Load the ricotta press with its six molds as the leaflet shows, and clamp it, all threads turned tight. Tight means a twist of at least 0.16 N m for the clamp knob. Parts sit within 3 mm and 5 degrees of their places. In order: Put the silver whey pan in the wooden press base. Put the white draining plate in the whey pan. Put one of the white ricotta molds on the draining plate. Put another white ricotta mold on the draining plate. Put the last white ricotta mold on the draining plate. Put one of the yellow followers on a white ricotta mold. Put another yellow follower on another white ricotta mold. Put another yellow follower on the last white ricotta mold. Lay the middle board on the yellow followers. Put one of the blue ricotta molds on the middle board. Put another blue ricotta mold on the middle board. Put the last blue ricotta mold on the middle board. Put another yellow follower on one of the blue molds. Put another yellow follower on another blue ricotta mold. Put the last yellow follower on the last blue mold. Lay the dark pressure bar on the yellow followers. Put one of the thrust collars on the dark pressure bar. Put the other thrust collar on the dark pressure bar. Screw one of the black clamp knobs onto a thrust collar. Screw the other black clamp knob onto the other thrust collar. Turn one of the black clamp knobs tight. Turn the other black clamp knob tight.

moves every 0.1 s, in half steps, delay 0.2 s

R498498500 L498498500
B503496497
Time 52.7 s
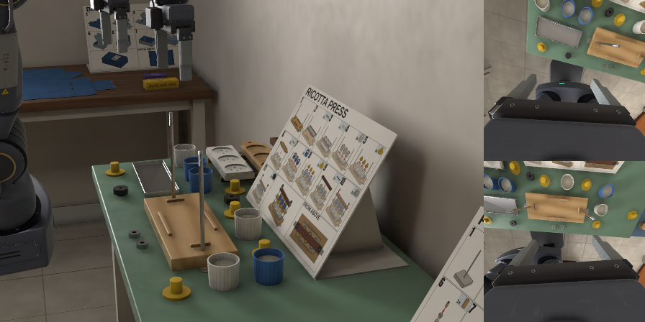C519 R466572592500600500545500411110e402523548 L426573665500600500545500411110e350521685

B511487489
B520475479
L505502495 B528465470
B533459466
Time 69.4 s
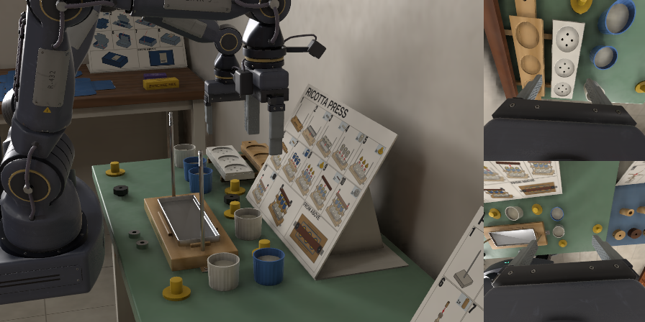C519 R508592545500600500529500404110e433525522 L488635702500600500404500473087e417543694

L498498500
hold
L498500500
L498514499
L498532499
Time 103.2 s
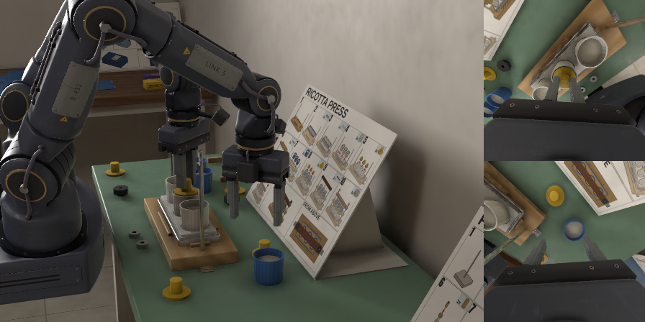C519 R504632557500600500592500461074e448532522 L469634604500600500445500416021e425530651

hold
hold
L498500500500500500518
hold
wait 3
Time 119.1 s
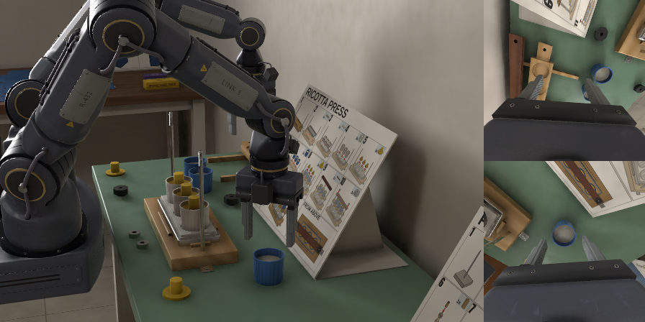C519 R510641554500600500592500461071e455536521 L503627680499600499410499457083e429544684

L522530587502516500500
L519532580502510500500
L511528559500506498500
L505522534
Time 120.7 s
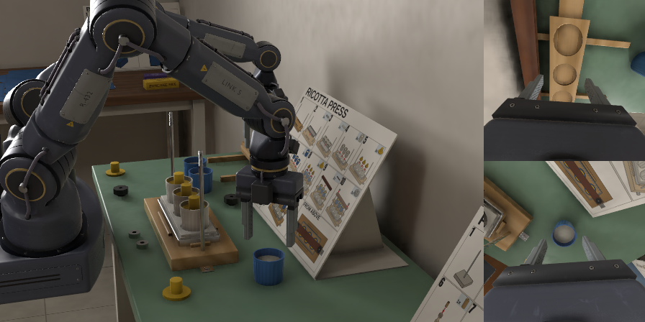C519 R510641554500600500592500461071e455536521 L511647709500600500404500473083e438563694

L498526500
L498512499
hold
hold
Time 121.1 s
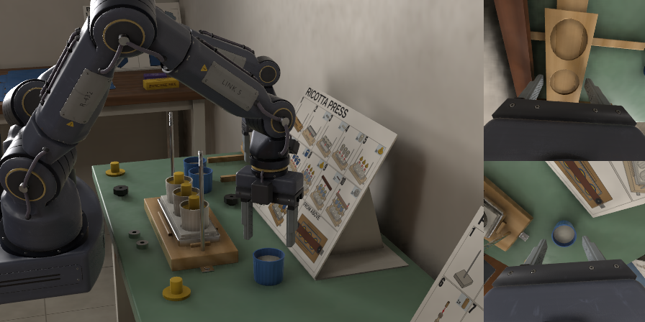C519 R510641554500600500592500461071e455536521 L511655709500600500404500473083e439567696

hold
L500498498500500500475
hold
hold
L498498500
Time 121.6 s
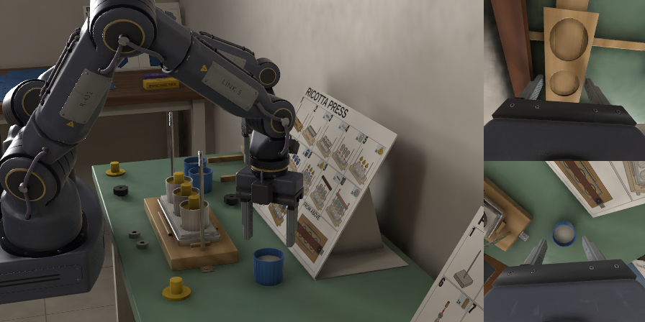C519 R510641554500600500592500461071e455536521 L511656709500600500404500473083e439567696

hold
hold
hold
hold
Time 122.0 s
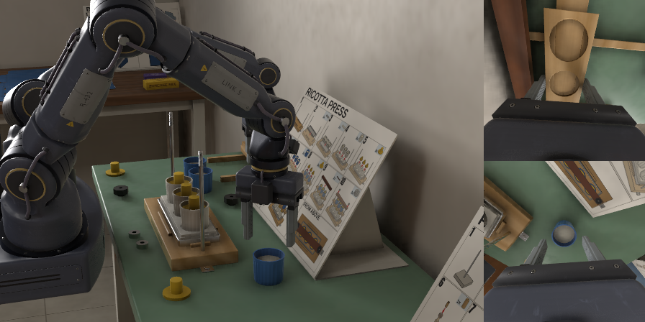C519 R510641554500600500592500461071e455536521 L511656709500600500404500473070e440567696

L498480499
L496460499
L488432495
L479412489
L463402478
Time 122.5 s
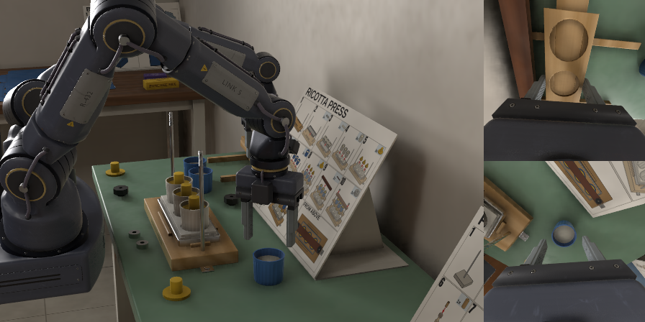C519 R511641554500600500592500461071e455536521 L511651709500600500404500473070e439565695

L451404469
L440412460
L436420450
L433428441
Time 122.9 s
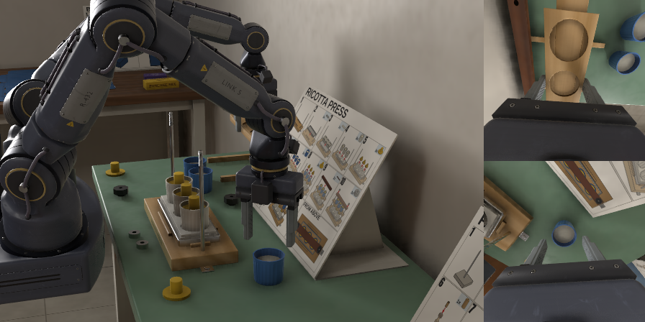C519 R510641554500600500592500461071e455536521 L503631703500600500404500473070e429552693

L434434435
L434440428
L436444421
L439448417500498500500
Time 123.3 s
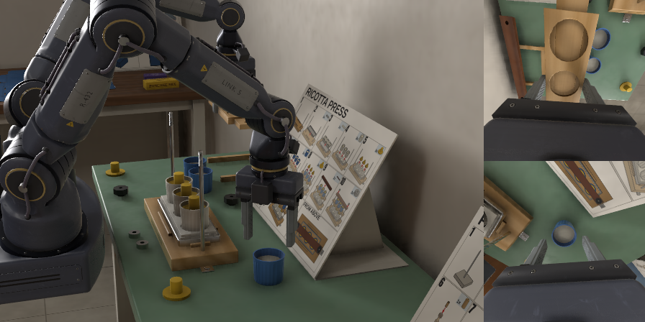C519 R510641554500600500592500461071e455536521 L489616691500600500404501473070e414537689

L445452413
L448456410
L451458405
L454460402
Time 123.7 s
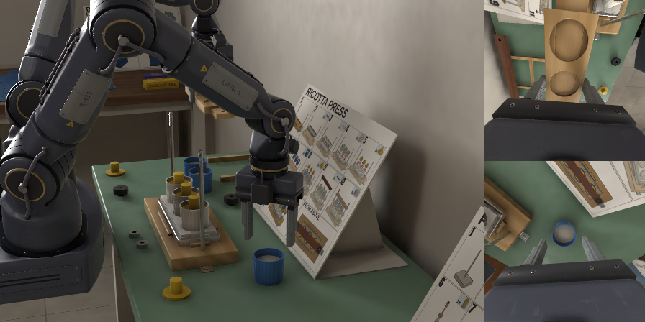C519 R510641554500600500592500461071e455536521 L476605673501600501404501472070e401528682

L459464403
L463466398498498500500
L467470395
L469472394
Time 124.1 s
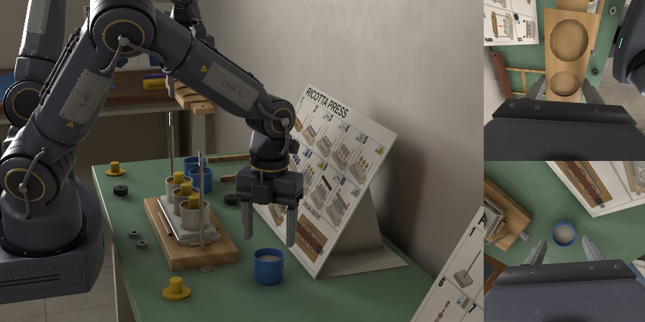C519 R510641554500600500592500461071e455536521 L467597652501600501404501472070e394525677

L471476396
L472482392
L473488389
L473498393
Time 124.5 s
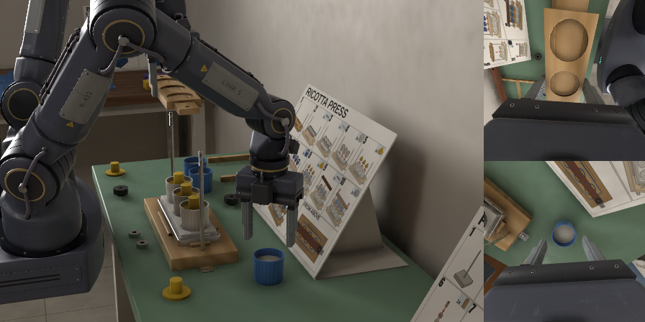C519 R510641554500600500592500461071e455536521 L461592629501600500404501471070e396523673

L470508398
L465522414
L462532433
L465534460
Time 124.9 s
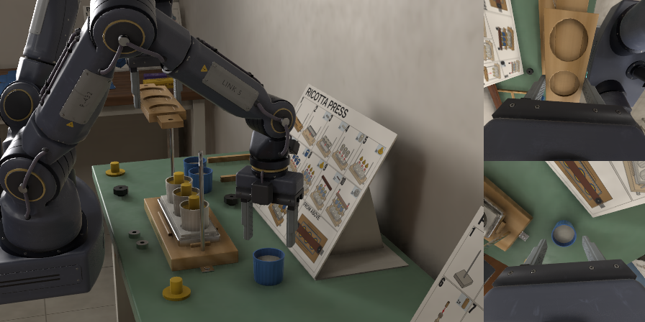C519 R511641554500600500592500461071e455536521 L455593606500600500404501471070e404523666

L472528480
L484516494
hold
hold
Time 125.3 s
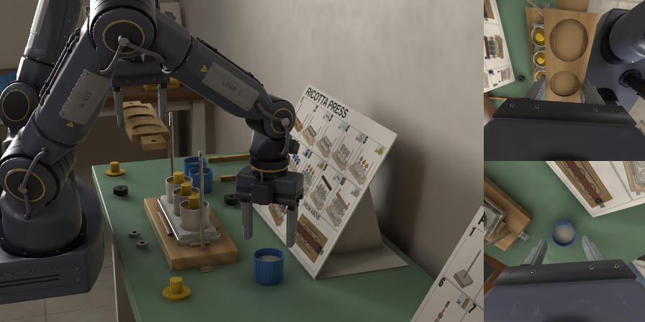C519 R510641554500600500592500461071e455536521 L449600598500600500404500471070e407523662

hold
L512498505
L530498511
L554498517
L570498521
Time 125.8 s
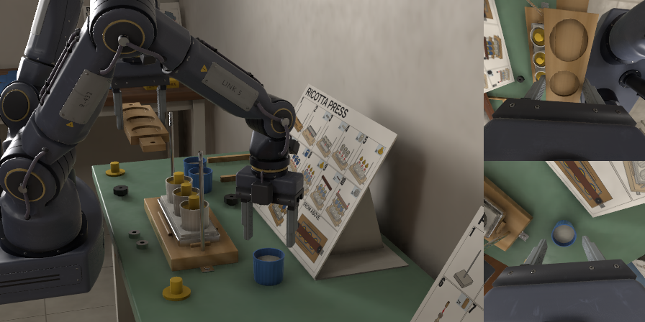C519 R510641554500600500592500461071e455536521 L450600598500600500404500472070e408523662

L570500523
L563502521
L538506513e529514501
L518508508
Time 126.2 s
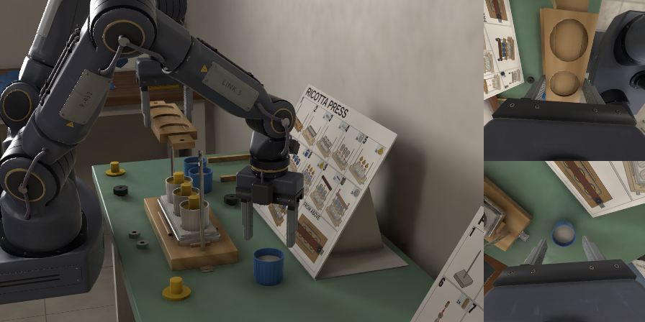C519 R511641554500600500592500461071e455536521 L463600602500600500404500472070e414526662

L505508503
L500506502
L498506500
L496506501500498500500
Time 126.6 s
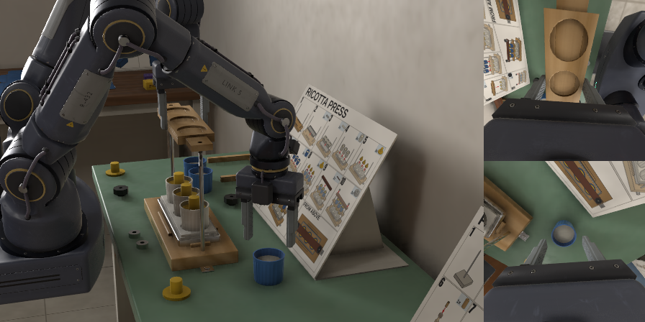C519 R511641554500600500592500461071e455536521 L469602604500600500404500472070e419528662

L496504501
hold
hold
hold
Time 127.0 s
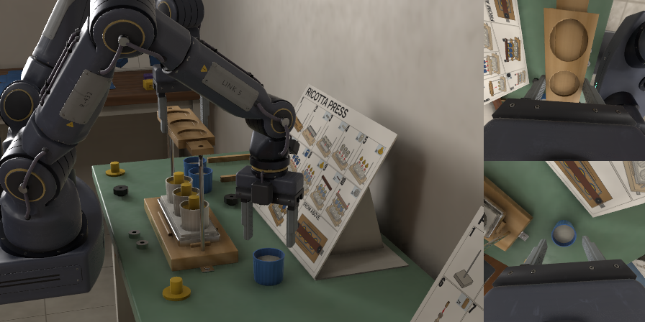C519 R511641554500600500592500461071e455536521 L469604604500600500404500471070e419528662

hold
L498508500
L497520503
L497526503
L498526500
L498522500
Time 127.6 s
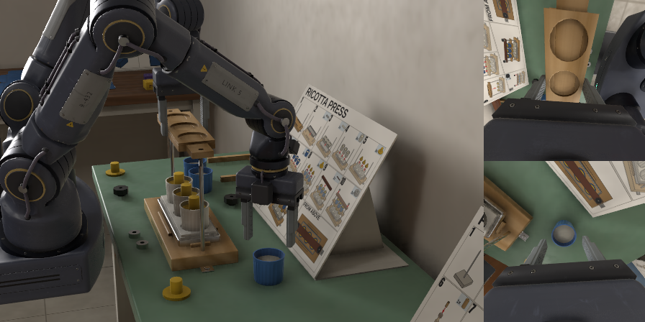C519 R511641554500600500592500461071e455536521 L469606604500600500404500471070e419528662

L498516500
hold
hold
hold
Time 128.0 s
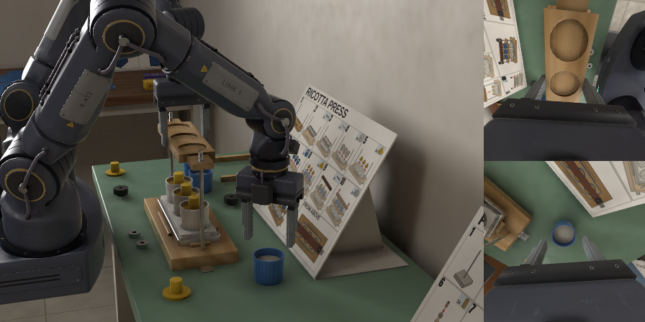C519 R511641554500600500592500461071e455536521 L469611604500600500404500471070e421529661

L498512500
L498532500
L497556503
L496568501
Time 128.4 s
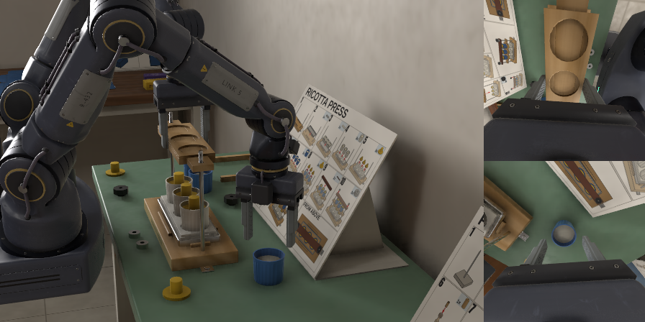C519 R510641554500600500592500461071e455536521 L469612604500600500404500471070e421529661

L496566501
L496554501
L498536500
L498520500
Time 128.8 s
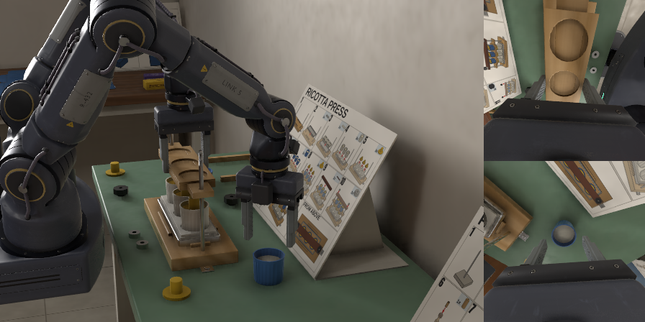C519 R511641554500600500592500461071e455536521 L469626604500600500404500471070e427532660

L496510501
hold
hold
L499500502500502500516
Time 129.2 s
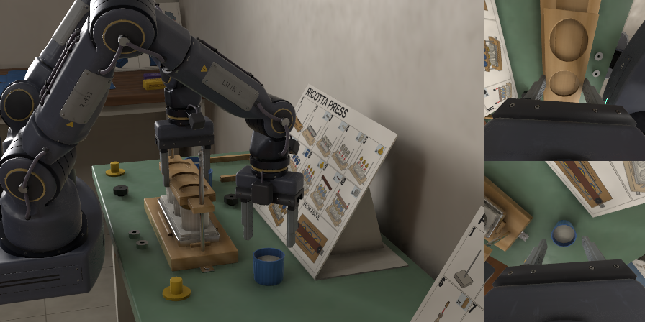C519 R511641554500600500592500461071e455536521 L469632604500600500404500471070e429534659

hold
L498500500500500500500
hold
L498498500
hold
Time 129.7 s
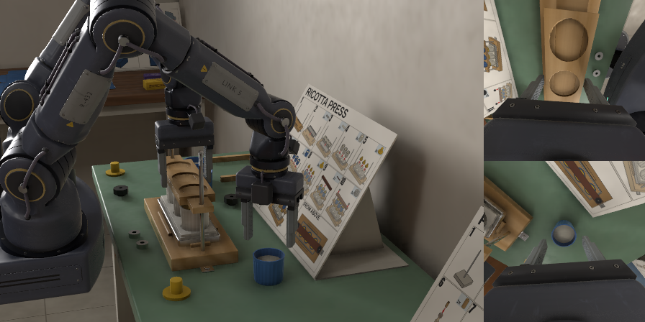C519 R511641554500600500592500461071e455536521 L469632604500600500404500471086e429534659

L498490500
L498476500
L503466503
L515460509
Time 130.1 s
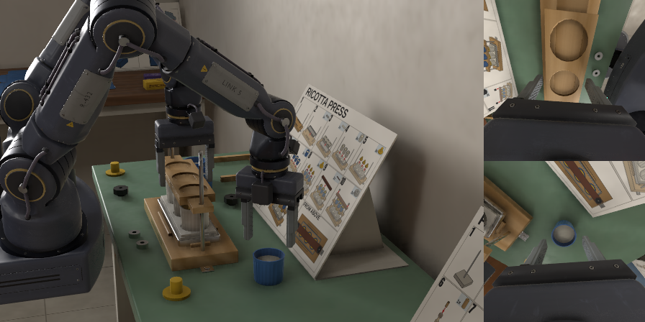C519 R511641554500600500592500461071e455536521 L469631604500600500404500471086e429534659

L532454521500498500500
L544446536500496500500
L545450553500496500500
L537460571500494500500
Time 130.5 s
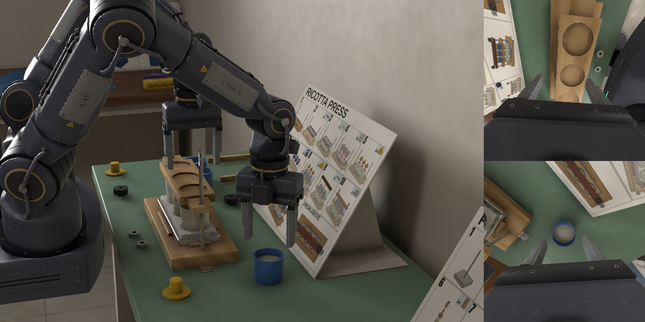C519 R511641554500600500592500461071e455536521 L474622607500600500404500470086e427532661

L527474590500492500485
R497498503 L514490602500492500500
L501502607500492498500
L491514608500492498500
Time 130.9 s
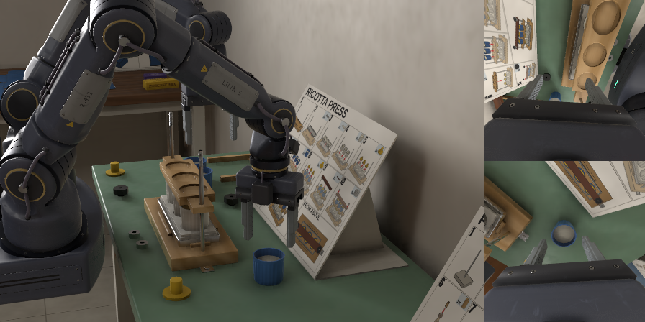C519 R511641554500600500592500461071e455536521 L482614623500600500406500466086e423532667

L482524608502492500500
L476532601502494500500
L471542596500492500500
L469554589500492500500
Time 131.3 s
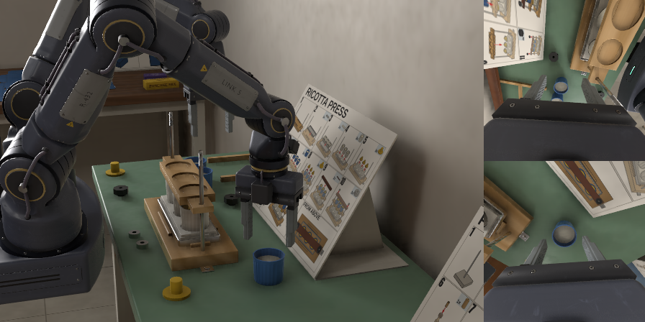C519 R510641554500600500592500461071e455536521 L480618646500600500408500460071e415531676

L471566572500494500500
L474574552500496500500
L481568530
L489554515502498500500e520518515
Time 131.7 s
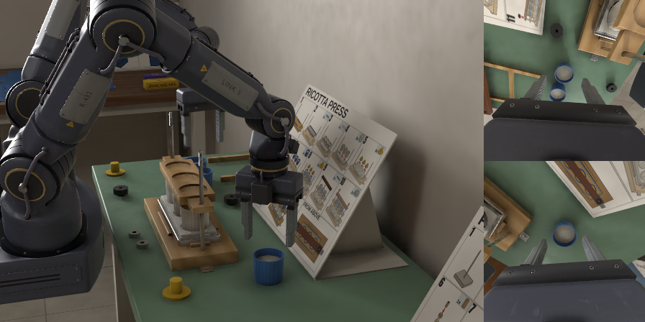C519 R510641554500600500592500461071e455536521 L474631664500600499410500456071e409531682

L495532503
L498514500
L498500499500500500500
hold
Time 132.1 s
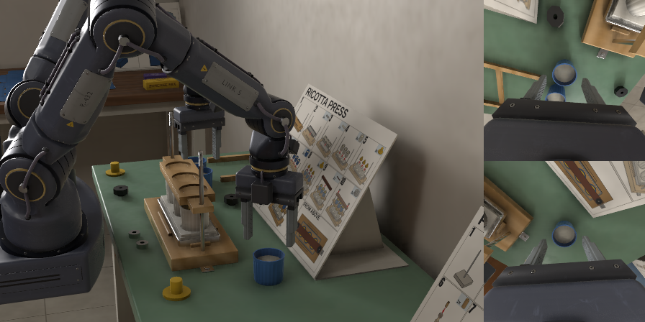C519 R510641554500600500592500461071e455536521 L472641667500600500411500455071e413535686

L498498500
L498506500
L498516500
L498528499
L498538499
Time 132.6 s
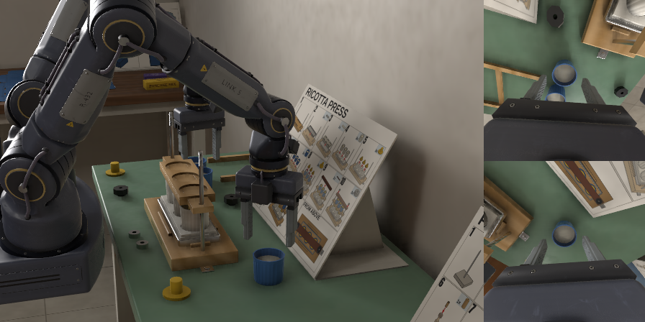C519 R510641554500600500592500461071e455536521 L472642667500600500411500455071e413535686

L498540500
L498534500500500500500
L498518500
L498506500
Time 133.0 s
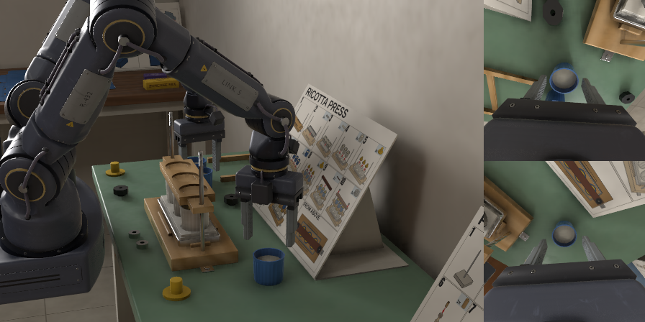C519 R510641554500600500592500461071e455536521 L472649667500600500411500455071e418538686

hold
hold
L498498500500500500480
hold
hold
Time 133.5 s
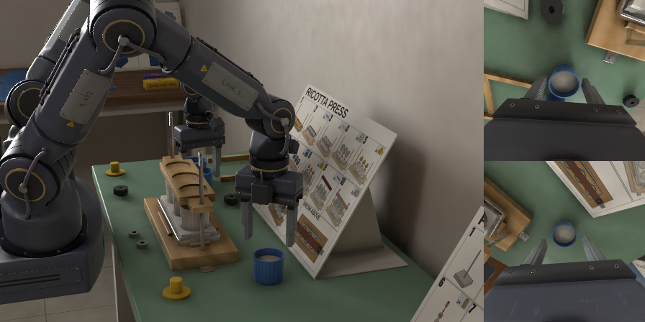C519 R510641554500600500592500461071e455536521 L472652667500600500411500455071e419539687

hold
hold
hold
hold
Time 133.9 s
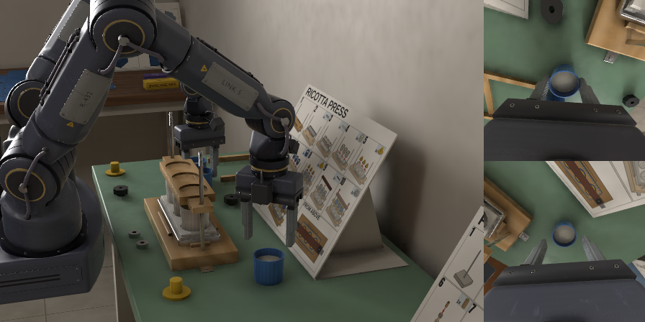C519 R510641554500600500592500461071e455536521 L472652667500600500411500455057e419539687

hold
L498484500
L500466500
L501440496
L503422489
L509410479
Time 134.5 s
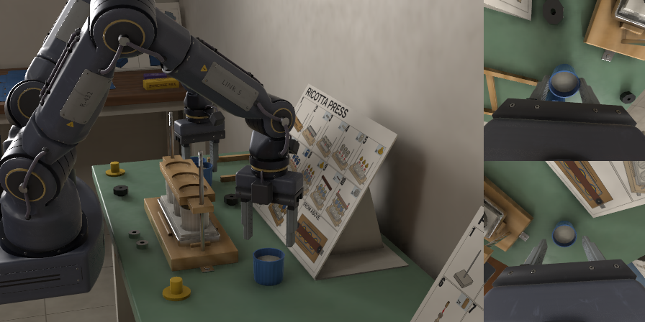C519 R510641554500600500592500461071e455536521 L472647667500600500411500455057e417538686

L516408467
L522418449
L524432434
L525446419
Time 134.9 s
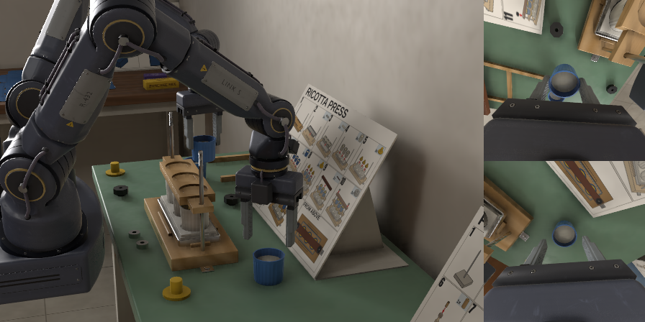C519 R510641554500600500592500461071e455536521 L475628661500600500411500455057e410532683

L524458409
L517472405
L511478400
L503484398
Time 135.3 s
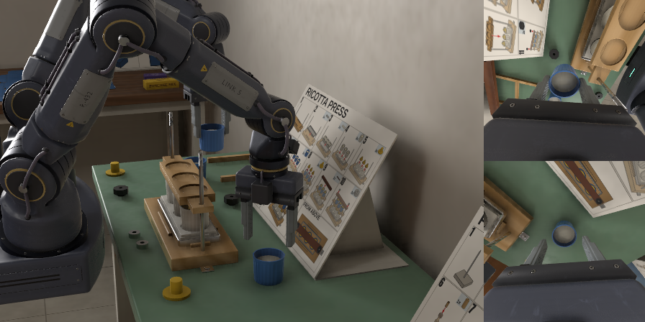C519 R510641554500600500592500461071e455536521 L481618643500600500411500455057e415531677

L495490400
L483496403
L472498406
L457502422
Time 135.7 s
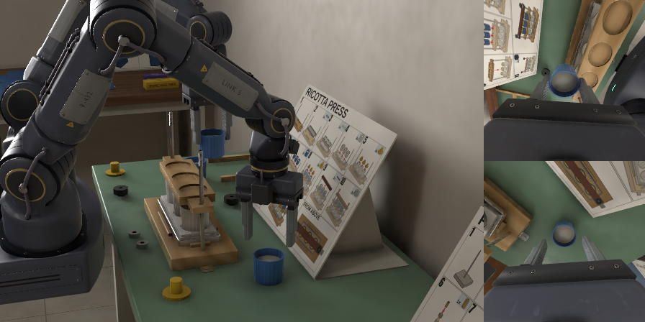C519 R510641554500600500592500461071e455536521 L481615621500600500411500455057e422532668

R498498500 L448506443
L452508467
L463506483
L478502493
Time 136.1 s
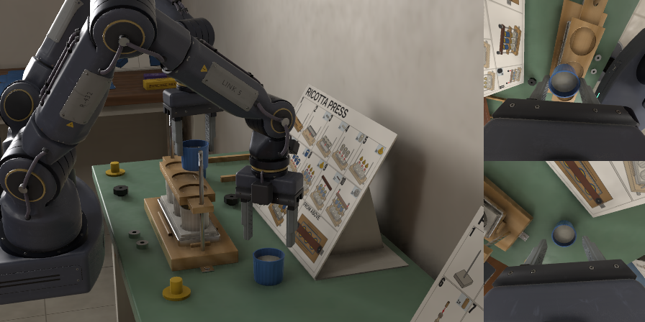C519 R510641554500600500592500461071e455536521 L473616606500600500411500455057e423530660

hold
hold
hold
R498510500 L498508500
R498524500 L499518502
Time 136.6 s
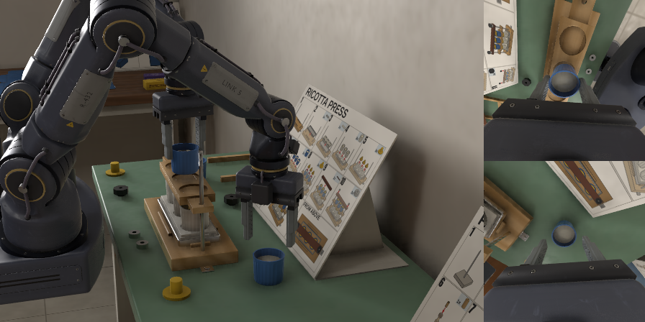C519 R510641554500600500592500461071e455536521 L469617604500600500411500455057e422529660

R498538500 L500522502
R499542502 L500518502
R496536501
R496526501 L496502501
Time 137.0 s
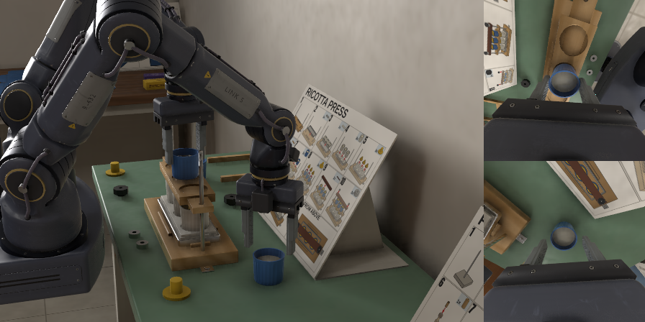C519 R511646554500600500592500461071e458538522 L469620604500600500411500455057e423530659

R498512500
hold
hold
R499498502500500500480
